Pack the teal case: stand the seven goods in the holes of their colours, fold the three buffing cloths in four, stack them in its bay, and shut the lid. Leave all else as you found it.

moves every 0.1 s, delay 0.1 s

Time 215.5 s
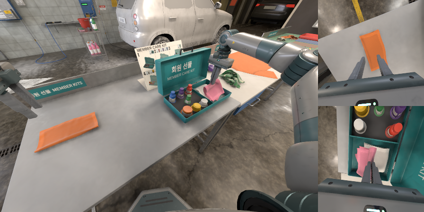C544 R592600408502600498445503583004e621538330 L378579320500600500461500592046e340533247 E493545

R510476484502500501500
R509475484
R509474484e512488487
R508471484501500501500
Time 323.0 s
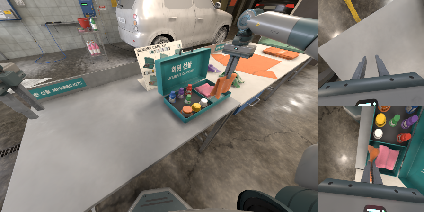C544 R601581393506599492442510581006e630524320 L382579318500600500477500597034e340531247 E493545

R496498506494497495500e473494519
R496498506494497495500
R496498506494497495500
R496498506494497495500
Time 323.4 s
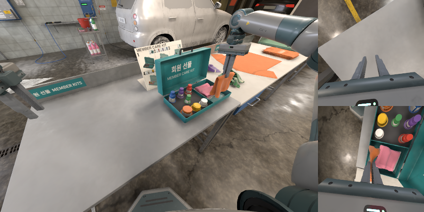C544 R600581396511598486440518578006e624522325 L382579318500600500477500597034e340531247 E493545

R496499505493497495500
R496499506494497495500
R496499505494496495500
R496499505494496495500
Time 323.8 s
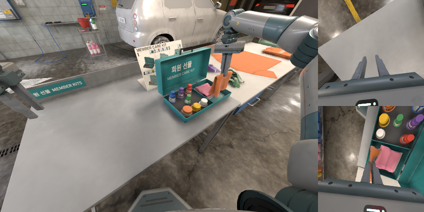C544 R598580398518596479438528574006e613521331 L382578318500600500477500597034e340531247 E493545

R497498504495497495500
R498499503
R499499501498499498500
hold
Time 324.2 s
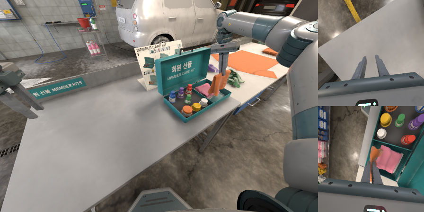C545 R597580399523594475438533571006e608522334 L382579318500600500477500597034e340531247 E493545

hold
hold
hold
hold
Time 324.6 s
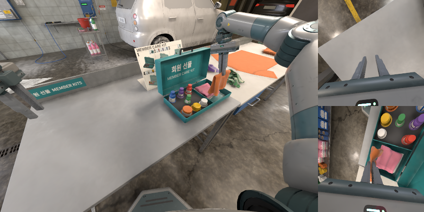C544 R597580400523594475438534570006e607522335 L382578318500600500477500597034e340531247 E493545

hold
hold
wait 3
R500504500500500501500
R498508502501500501500
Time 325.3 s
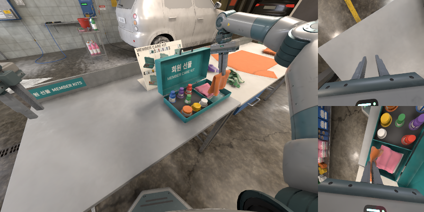C544 R597580400523594475438534570006e607522335 L382578318500600500477500597034e340531247 E493545

R497512505502500502500
R495512507502500502500
R494511508503500502500
R493509510503500503500
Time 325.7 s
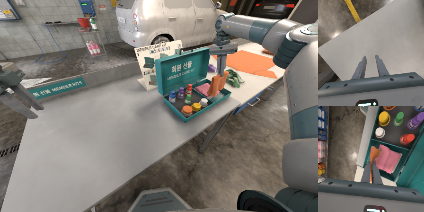C544 R596584401521595476437532571006e607524335 L382578318500600500477500597034e340531247 E493545

R492508512504501503500
R491507513504501504500
R491507514505501503500
R491507514505501504500
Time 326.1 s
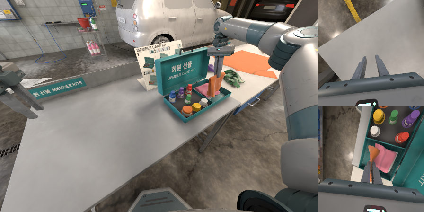C544 R593587406517597480437526573006e604526337 L382578318500600500477500597034e340531247 E493545

R492508513505501504500
R492508512505502504500
R493508511505502504500
R493508510505502504500
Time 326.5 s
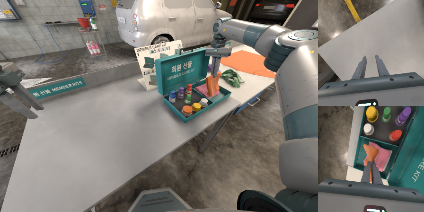C544 R590590411513598485437520575006e603528338 L382578318500600500477500597034e340531247 E493545

R494508509505502504500
R495507507505502504500
R496504505
hold
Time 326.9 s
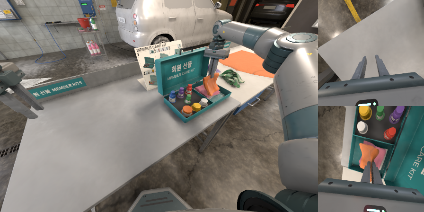C544 R588592414509599489438514577006e604529338 L382578318500600500477500597034e340531247 E493545

R500500500
hold
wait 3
R498504502502501501500
R496509505503503502500
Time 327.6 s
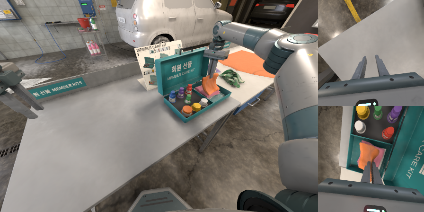C544 R588593414507599491438512578006e605530338 L382578318500600500477500597034e340531247 E493545

R494514507504504503500
R493515508504504503500
R493516508504504503500
R494516507504504503500
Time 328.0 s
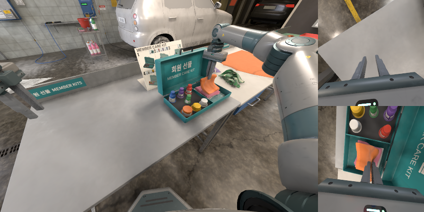C544 R586597417505600494441508580006e605532338 L382578318500600500477500597034e340531247 E493545

R495517507504503503500
R495517506504503503500
R496517505
R497517504
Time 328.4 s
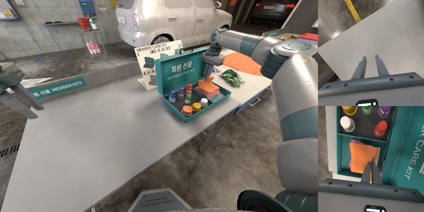C544 R584603419501600498444503583006e606535338 L382578318500600500477500597034e340531247 E493545

R498515503
R498514502501501500500
hold
R500504499
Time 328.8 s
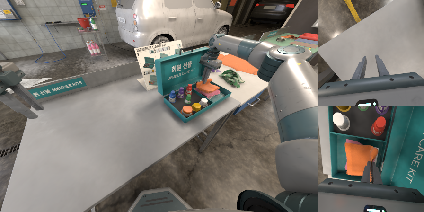C544 R583608421501600499445501583006e605538339 L382578318500600500477500597034e340531247 E493545

hold
hold
hold
R500500499500500500534
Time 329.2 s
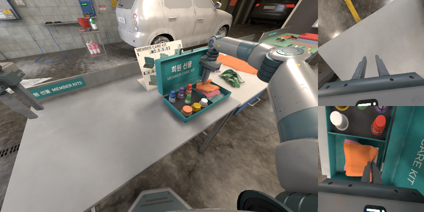C544 R583609421501600499445501583006e606538339 L382578318500600500477500597034e340531247 E493545

hold
hold
hold
hold
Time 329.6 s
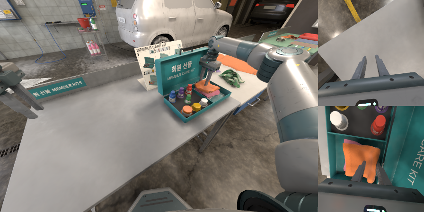C544 R582610421501600499445501583040e605539339 L382578318500600500477500597034e340531247 E493545

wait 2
R500494500502500501500
R500490500504500503500
R500485501506500504500e512491493
R500482500506500505500
R500478498507500505500
